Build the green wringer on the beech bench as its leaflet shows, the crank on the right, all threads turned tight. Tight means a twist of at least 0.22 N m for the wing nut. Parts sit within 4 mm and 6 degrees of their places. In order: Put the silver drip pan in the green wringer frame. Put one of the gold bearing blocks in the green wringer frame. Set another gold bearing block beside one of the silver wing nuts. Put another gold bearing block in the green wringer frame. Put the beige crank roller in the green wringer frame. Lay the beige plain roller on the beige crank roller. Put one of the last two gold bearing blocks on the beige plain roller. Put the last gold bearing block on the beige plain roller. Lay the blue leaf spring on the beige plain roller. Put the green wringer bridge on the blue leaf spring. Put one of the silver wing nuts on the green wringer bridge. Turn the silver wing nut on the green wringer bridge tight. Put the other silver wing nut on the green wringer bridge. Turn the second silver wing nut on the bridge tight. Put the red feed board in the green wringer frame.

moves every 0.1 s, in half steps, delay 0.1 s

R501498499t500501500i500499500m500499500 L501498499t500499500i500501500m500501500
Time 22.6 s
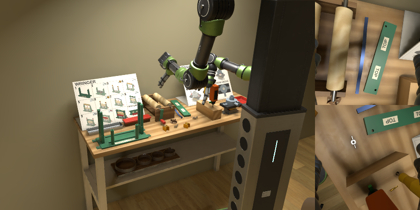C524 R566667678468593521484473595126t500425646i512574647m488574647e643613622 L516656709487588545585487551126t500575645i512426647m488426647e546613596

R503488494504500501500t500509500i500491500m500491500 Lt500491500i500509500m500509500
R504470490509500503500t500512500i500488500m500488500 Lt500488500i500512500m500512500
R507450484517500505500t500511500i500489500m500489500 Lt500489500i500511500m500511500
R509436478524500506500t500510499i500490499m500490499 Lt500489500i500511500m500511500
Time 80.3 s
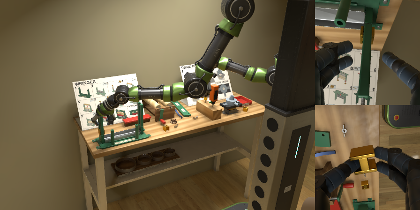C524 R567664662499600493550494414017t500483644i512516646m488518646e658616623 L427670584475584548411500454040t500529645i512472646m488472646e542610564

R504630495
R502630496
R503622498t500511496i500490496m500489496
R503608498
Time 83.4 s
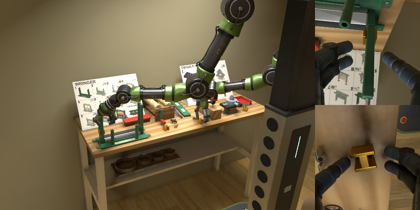C524 R567701661498600493550495414046t500467645i512531646m488531646e655615624 L431670584474585546413500451040t500529645i512472646m488472646e550613565

R506416501498502501500t500504500i500497500m500497500 L622482503484472499500
R504394502498506504500t500500501i500501500m500500501 L632482504483466497500
R504378502497512507500t500505500i500496500m500496500 L636482503482462495500
R503370501497514507500t500501500i500500501m500499500 L638482502482462495500
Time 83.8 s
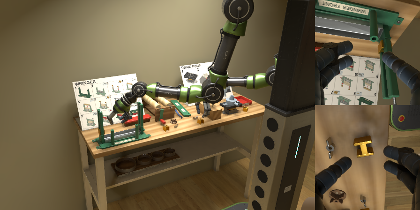C524 R568687662497600492548495413044t500469645i512530646m488530647e659616623 L451667585468589533422496437040t500529645i512472646m488472646e571617565

R503366501496516508500t500501500 L636482500481462494500
R504364499496516508500t500498500i500501500 L632482501483464493500
R506362501496518508500m500501500 L620484502485468493500
R511364502497518509500t500499500 L606486502488474494500
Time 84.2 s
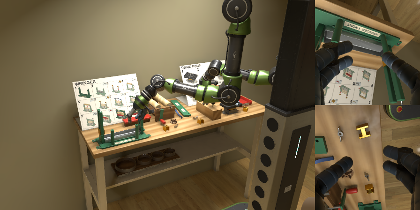C524 R568664662491599491540495409042t500470645i512530647m488529646e661616622 L473665585466592517437491423040t500529645i512472646m488472646e587617561

R527370511497520509500 L584490502491482494500
R545380520497520509500 L562492501495488496500
R574404534497520509500 L539496500
R597430545497520509500 L519498499499498498500
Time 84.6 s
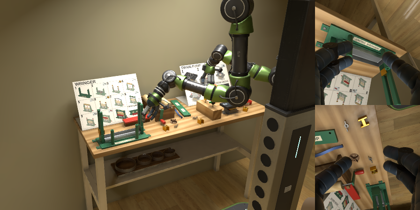C524 R572643664484598491530496405043t500469645i512530646m488530646e663616622 L487663585466594509446488417040t500529645i512472646m488472646e593616557

R614460552498520511500
R622480557498522511500
R626494559500522510500 L503498501
R626498559501522512500
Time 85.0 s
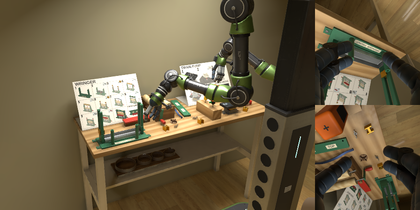C524 R590636673476597491518496402043t500469645i512530646m488530646e674618618 L488663585467594508446488417040t500529645i512472646m488472646e593616557

R625500557501522512500
R625500557501522512500
R625500557502522510500
R625500557502522510500
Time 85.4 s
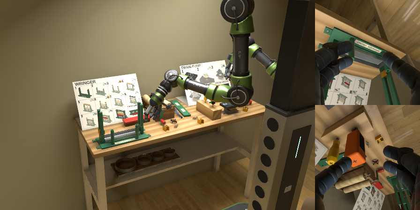C524 R611636684468595495506496400043t500469645i512530646m488530646e683617609 L488663585467594508446488417040t500529645i512472646m488472646e593616557

R625500557502524510500
R626500556502524510500
R625500557504522512500
R625504557505522511500
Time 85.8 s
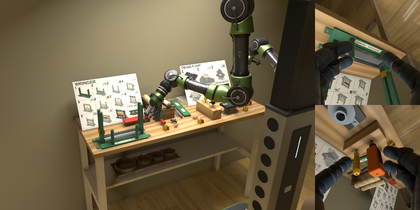C524 R631636694462592500493497400043t500469645i512530646m488530646e682616602 L488663585467594508446488417040t500529645i512472646m488472646e593616557

R624512556504522509500
R618526555504522509500
R606552548504522509500
R589580541504520509500
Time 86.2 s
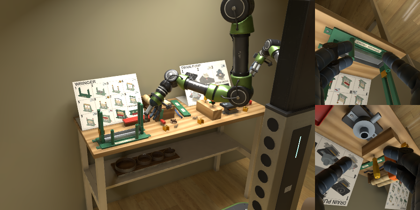C524 R651638704456589507481498402043t500469645i512530646m488530646e677616601 L488663585467594508446488417040t500529645i512472646m488472646e593616557

R561606526506520508500
R536624514506520508500
R517632503505520507500
R506636498505518507500
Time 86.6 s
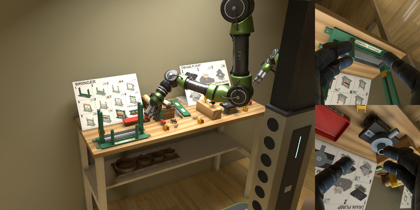C524 R661656709452586514470499405043t500469645i512530646m488530646e675616598 L488663585467594508446488417040t500529645i512472646m488472646e593616557

R502634496505518507500
R499630496505516507500
R498616497505514507500
R496596498503510505500
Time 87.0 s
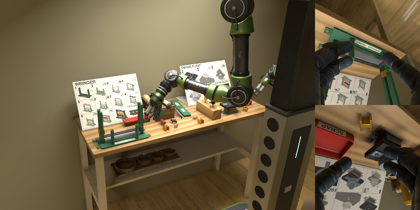C524 R661678709450584521461499408043t500469645i512530646m488530646e675615597 L488663585467594508446488417040t500529645i512472646m488472646e593616557

R494572499504508502500
R491552501
R492534503
R492520503
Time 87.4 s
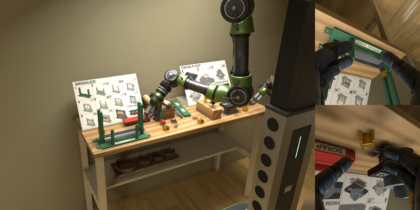C524 R660690709449583524457500410043t500469645i512530646m488530646e676616599 L488663585467594508446488417040t500529645i512472646m488472646e593616557

R496510501
hold
hold
R502500499
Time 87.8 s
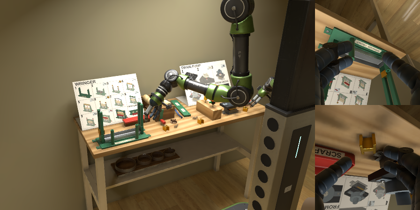C524 R659692709449583524457500410043t500469645i512530646m488530646e676616599 L488663585467594508446488417040t500529645i512472646m488472646e593616557

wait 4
L501500497
R499498498
hold
hold
hold
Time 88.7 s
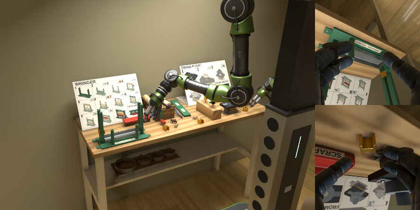C524 R659692710450583524457500410043t500469645i512530646m488530646e676616599 L488663585467594508446488417040t500529645i512472646m488472646e593616557

R494516502
R483532504
R474548511
R467554513 L500500500
R472546512
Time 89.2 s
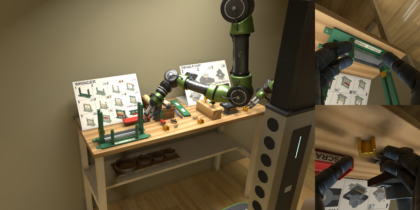C524 R656698711449583524457500410043t500469645i512530646m488530646e677617603 L488663585467594508446488417040t500529645i512472646m488472646e593616557

R478534508
R489518505
R496508501
hold
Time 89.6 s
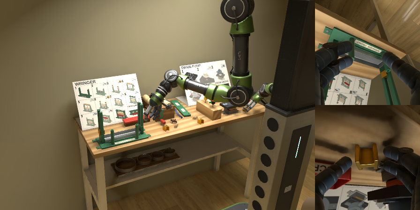C524 R653703712450583524457500410043t500469645i512530646m488530646e677617606 L488663585467594508446488417040t500529645i512472646m488472646e593616557

hold
hold
Rt500504500i500497500m500496500
Rt500512500i500489500m500488500
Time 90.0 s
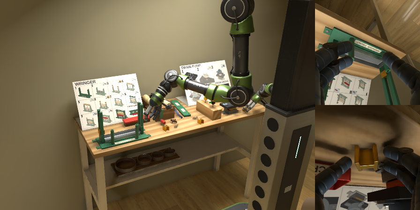C524 R653703712450583524457500410042t500470645i512529646m488529646e677617607 L488663585467594508446488417040t500529645i512472646m488472646e593616557

hold
Rt500510500i500489500m500489500
Rt500498500i500496500m500501500
Rt500505498i500497499m500496498
Rt500512496i500493498m500492497
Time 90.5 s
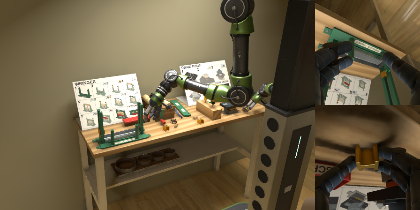C524 R653703712449583524457500410027t500477646i512521647m488521647e677617606 L488663585467594508446488417040t500529645i512472646m488472646e593616557

Rt500517494i500490497m500488496
Ri500489496
R500500500500500500500m500487496
R500498500i500488496
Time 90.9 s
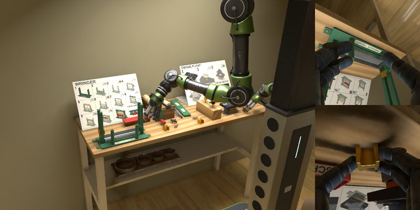C524 R653703712449583524457500410024t500480645i512521646m488521646e677617607 L488663585467594508446488417040t500529645i512472646m488472646e593616557

R500490500
R501480502500502500500t500510497i500492498m500491498
R501460502
R502442499
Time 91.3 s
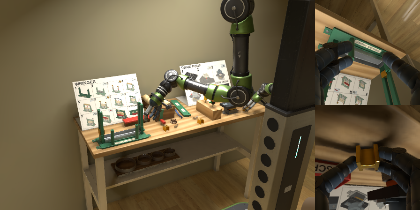C524 R653702713450583524456500410024t500480645i512521646m488521647e677617606 L488663585467594508446488417040t500529645i512472646m488472646e593616557

R502416499m500490497
R501394497t500511496i500490497m500489496
R502376499t500513495i500489497m500488496
R501368497t500514495i500488497m500487496
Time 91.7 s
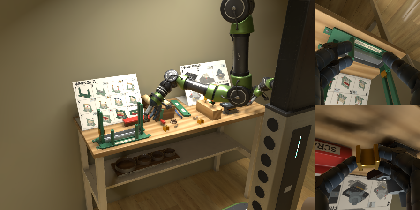C524 R653688713450583524456500410024t500480645i512521646m488521647e678616600 L488663585467594508446488417040t500529645i512472646m488472646e593616557

R502362499i500488496
R500362500
R499360498
R495362496
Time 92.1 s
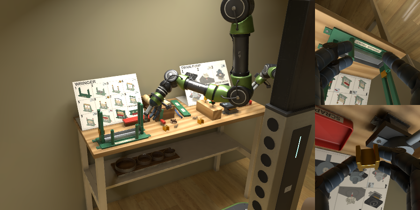C524 R653665713450583525456500410024t500480645i512521646m488521647e678616597 L488663585467594508446488417040t500529645i512472646m488472646e593616557

R479368490500506500500
R458378481498514501500
R430400468498524501500
R406426458498532501500
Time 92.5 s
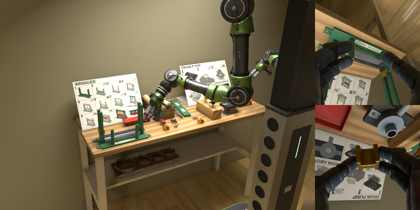C524 R648643711451583526452500412024t500480645i512521646m488521647e680616598 L488663585467594508446488417040t500529645i512472646m488472646e593616557

R388456451501536502500
R379476448501538502500
R373488447501540502500
R372492448501542502500
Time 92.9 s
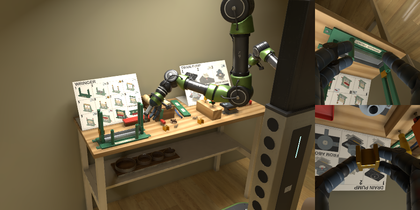C524 R630636703458583536435500424024t500480645i512521646m488521647e687616603 L488663585467594508446488417040t500529645i512472646m488472646e593616557

R370496446501540502500
R373498447501538502500
R383498450500532500500
R399498456498526501500
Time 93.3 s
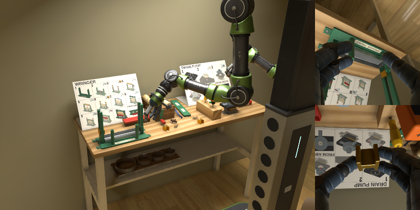C524 R609636695467583546419500442024t500480645i512521646m488521647e679618615 L488663585467594508446488417040t500529645i512472646m488472646e593616557

R419500464497520499500
R442500472498514501500
R467500484
hold
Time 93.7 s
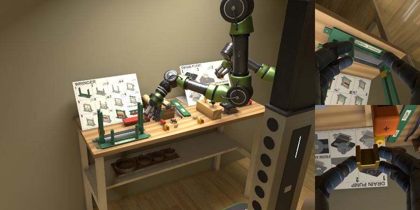C524 R595636689473583549412500452024t500480645i512521646m488521647e669617620 L488663585467594508446488417040t500529645i512472646m488472646e593616557

R498498497
hold
hold
hold
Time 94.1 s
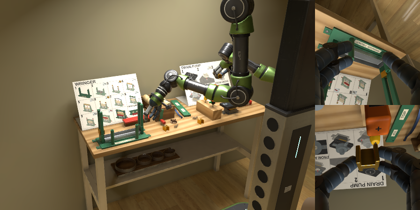C524 R594636688473583549412500452024t500480645i512521646m488521647e669617620 L488663585467594508446488417040t500529645i512472646m488472646e593616557

B500501500
B500506500
B500513500
B500519500
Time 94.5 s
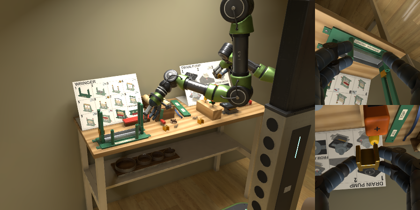C524 R593636688473583549412499452024t500480645i512521646m488521647e667617619 L486663584467594508446488417040t500529645i512472646m488472646e591616556

B500525500
B500532500
B500538500
B500543499
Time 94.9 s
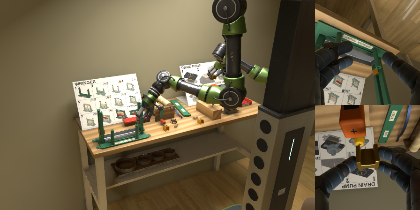C524 R581636681473583549412499452024t500480645i512521646m488521647e655617612 L474663578467594508446488417040t500529645i512472646m488472646e579616550

B500548499
B500552500
B500556500
B500559500
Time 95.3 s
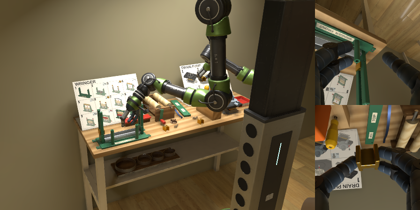C524 R562636671473583549412500452024t500480645i512521646m488521647e636617602 L455663567467594508446488417040t500529645i512472646m488472646e560616539

B500562500
B500564500
B500566499
B500566499
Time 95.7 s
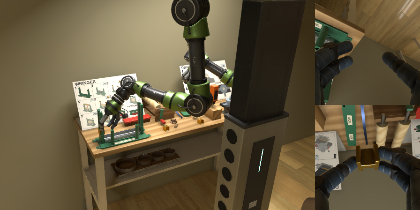C524 R537636657473583549412500452024t500480645i512521646m488521647e612617589 L431663554467594508446488417040t500529645i512472646m488472646e536616526

B500566500
B500565500
B500564500
B500561499
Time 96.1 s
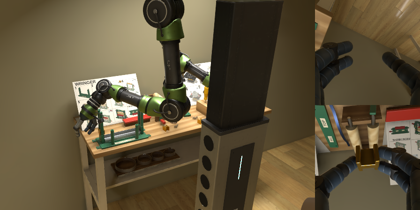C524 R512636644473583549412500452024t500480645i512521646m488521647e587617575 L406663541467594508446488417040t500529645i512472646m488472646e511616513

B500559499
B499555500
B499551500
B500547500
